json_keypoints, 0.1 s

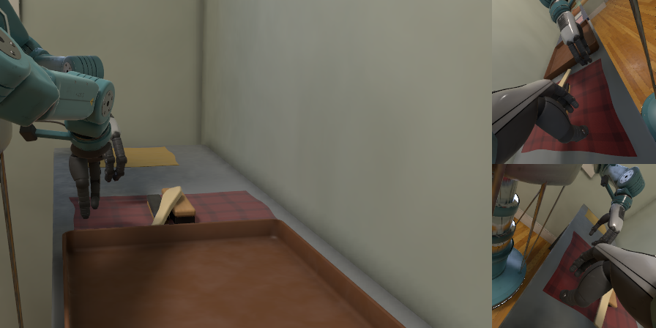R 276 -111 55, 1 1 -100, 12 99 1, 40, tips 15 19 124, 21 75 125, 4 74 125. L 314 93 65, 1 -1 -100, -44 90 -2, 40, tips 15 -20 124, 21 -74 125, 4 -75 125. Base. Camera 261 -1173 353, 26 94 -21, 97 -26 3
{"right": {"points": [275.0, -111.5, 174.8, 272.7, -140.8, 54.6, 279.7, -81.0, 55.0], "thumb": [14.7, 19.3, 123.8], "index": [21.1, 74.6, 125.0], "middle": [4.2, 74.4, 125.1]}, "left": {"points": [312.7, 94.0, 185.4, 301.0, 119.7, 65.0, 327.5, 65.8, 65.9], "thumb": [15.3, -19.5, 123.8], "index": [21.1, -74.4, 125.0], "middle": [4.2, -74.7, 125.3]}, "base": [0.0, 0.0, 0.000]}

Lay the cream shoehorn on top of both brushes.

{"right": {"points": [265.2, -100.4, 160.8, 264.6, -129.8, 40.7, 265.8, -69.6, 41.0], "thumb": [14.7, 19.0, 123.9], "index": [21.0, 74.7, 124.9], "middle": [4.2, 74.6, 125.2]}, "left": {"points": [286.1, 107.7, 175.4, 279.7, 135.6, 55.1, 292.9, 76.8, 55.8], "thumb": [15.4, -19.2, 123.9], "index": [21.0, -74.6, 124.9], "middle": [4.2, -74.9, 125.3]}, "base": [-0.1, -0.1, 0.000]}
